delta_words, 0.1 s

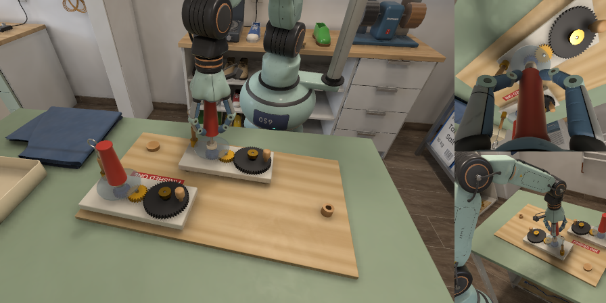R -38 359 523, -1 100 -1, 24 -1 -97, 33, tips 0 -23 146, 22 13 146, -22 13 146. Base. Camera 1318, 1 65 76, 100 -1 0

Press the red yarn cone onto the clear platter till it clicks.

R down 16 close 15t500512496i486492494m515491493 B500500500
